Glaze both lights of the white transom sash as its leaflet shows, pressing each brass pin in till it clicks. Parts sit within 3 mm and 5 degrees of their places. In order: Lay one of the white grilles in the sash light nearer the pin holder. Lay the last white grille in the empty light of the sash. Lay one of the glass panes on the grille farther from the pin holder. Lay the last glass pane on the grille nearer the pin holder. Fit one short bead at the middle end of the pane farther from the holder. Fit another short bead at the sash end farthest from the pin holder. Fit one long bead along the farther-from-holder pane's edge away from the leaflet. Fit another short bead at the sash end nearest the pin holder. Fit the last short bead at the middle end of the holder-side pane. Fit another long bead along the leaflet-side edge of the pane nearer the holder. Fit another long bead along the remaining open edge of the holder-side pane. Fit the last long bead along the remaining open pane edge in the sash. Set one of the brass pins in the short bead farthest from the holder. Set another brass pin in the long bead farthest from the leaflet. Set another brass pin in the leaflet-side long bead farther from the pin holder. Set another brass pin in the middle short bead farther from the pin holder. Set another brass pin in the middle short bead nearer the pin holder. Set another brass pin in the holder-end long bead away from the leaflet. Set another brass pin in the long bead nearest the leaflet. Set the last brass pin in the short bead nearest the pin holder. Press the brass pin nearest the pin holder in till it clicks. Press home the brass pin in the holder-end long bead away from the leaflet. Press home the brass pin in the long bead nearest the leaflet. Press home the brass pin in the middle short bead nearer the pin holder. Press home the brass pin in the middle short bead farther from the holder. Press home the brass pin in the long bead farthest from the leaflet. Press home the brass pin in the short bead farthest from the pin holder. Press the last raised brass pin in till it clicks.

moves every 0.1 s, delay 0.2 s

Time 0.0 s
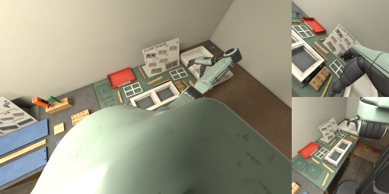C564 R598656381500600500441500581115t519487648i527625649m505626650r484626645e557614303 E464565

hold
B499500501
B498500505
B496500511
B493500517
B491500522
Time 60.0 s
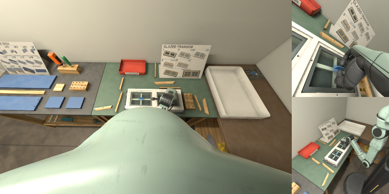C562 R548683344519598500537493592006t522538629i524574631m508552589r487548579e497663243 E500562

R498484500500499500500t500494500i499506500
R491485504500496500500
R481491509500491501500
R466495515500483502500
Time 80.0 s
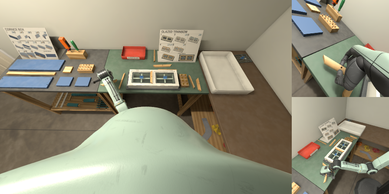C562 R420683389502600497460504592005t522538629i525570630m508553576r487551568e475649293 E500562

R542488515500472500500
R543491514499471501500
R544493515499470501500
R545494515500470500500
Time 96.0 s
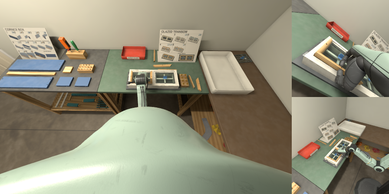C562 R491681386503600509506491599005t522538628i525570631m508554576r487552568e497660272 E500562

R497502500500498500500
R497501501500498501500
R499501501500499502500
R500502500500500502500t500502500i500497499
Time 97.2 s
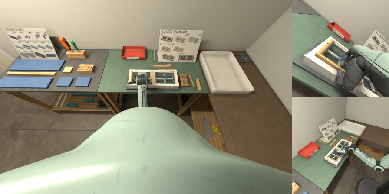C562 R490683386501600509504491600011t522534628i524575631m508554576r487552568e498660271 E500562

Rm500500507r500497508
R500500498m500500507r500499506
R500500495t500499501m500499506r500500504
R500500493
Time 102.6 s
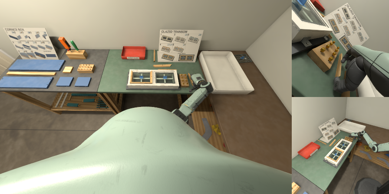C562 R613692394523593529489473596038t519517639i520595640m508553589r487549579e546641291 E500562

hold
hold
hold
Rt501500500
R500500501
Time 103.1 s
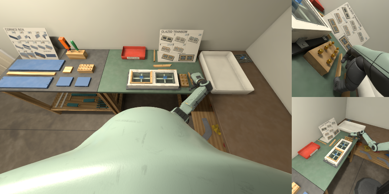C562 R614692395523593529489473596038t519517639i520595640m508553589r487549579e546640291 E500562

R499500506500501500500
R499500511
R500500515
R500500517
R500500517
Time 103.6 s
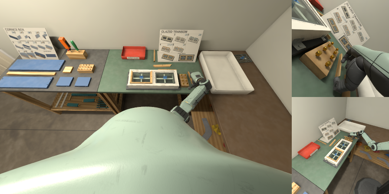C562 R614692399523593529490473596038t520517639i520595640m508553589r487549579e547638294 E500562

R500500513t499500500
R500500507
hold
hold
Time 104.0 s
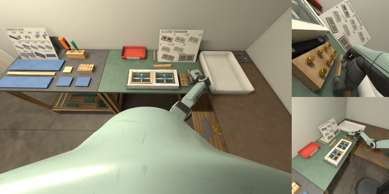C562 R614692405523593529490473596038t520517639i520595640m508553589r487549579e549634298 E500562

R500500500
hold
R498500501501504500500
R496500501501508500500
R498500506500506500500t501500500
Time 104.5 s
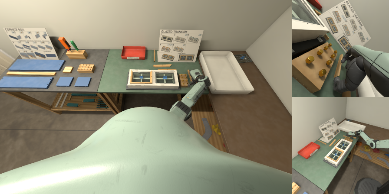C562 R613692405524593529494472596038t519517639i520595640m508553589r487549579e548635298 E500562

R501500511
R503500515
R504501517
R503500516
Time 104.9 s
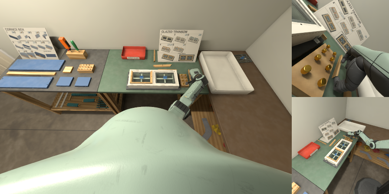C562 R614692410525593527497472596038t520517638i520595640m508553589r487549579e548633301 E500562

R502500513
R501500508t500499500
hold
hold
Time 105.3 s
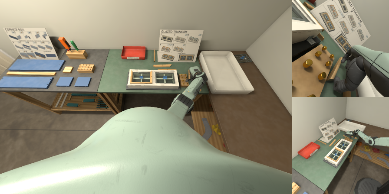C562 R615692415525593527497472596038t520517638i520595640m508553589r487549579e551626307 E500562

hold
R501490499t501504494i501497494
R501482499500501500500t502507490i502494490
R501482495499505501500t502510492i502491492
R501488490498509501500t502510496i502491496
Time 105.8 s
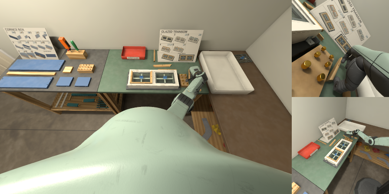C562 R615688415525593527498472596032t521521633i521591634m508553589r487549579e550627306 E500562

R503493483497514502500t500501501i500499500
R505495479497519504500t500506497i501493497m500500498r500500498
R506497476497522504500t500496499i500497500m500500501r500499501
R507499473496524504500t500500499i500496500
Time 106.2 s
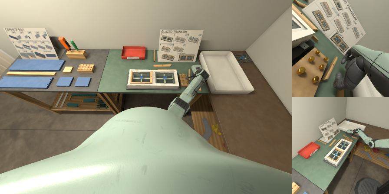C562 R616684409526594520515476596023t522527630i522585631m508553589r487549579e545635301 E500562

R507500471496525505500t500501501
R508501470497526506500
R509503470497526506500t500503500
R507506475497521505500t501507497i501492497m500500497r500501498
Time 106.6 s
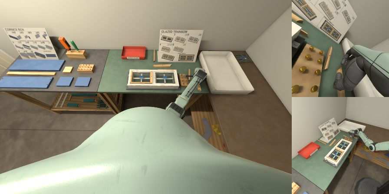C562 R619684396524597507550482585019t522529629i523581630m508553590r487548580e540640297 E500562

R505506483498515503500t500501500i500500501m499500500r500501500
R502504492499508502500t500500501i500502501
R500502498t500498501m500500501r500500501
hold
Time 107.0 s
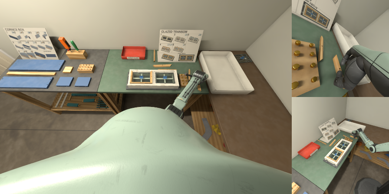C562 R621686386517598499573488568013t522533628i523578630m508553589r487549579e539641296 E500562

R500500500
B501500500
B508500500
B521500500
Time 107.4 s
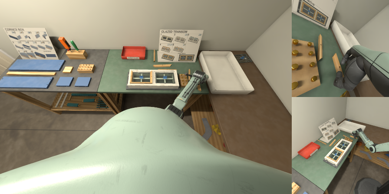C562 R621686386517599499573488567016t522532628i523581631m508553589r487549580e539641297 E500562

B534500499
B543500499
B547500499
B545500499
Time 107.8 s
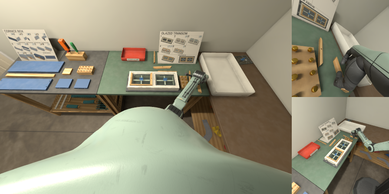C561 R621686386517599499573488567016t522532628i523581631m508553589r487549580e539641300 E500562

B537500500
B526500500
B512500500
hold
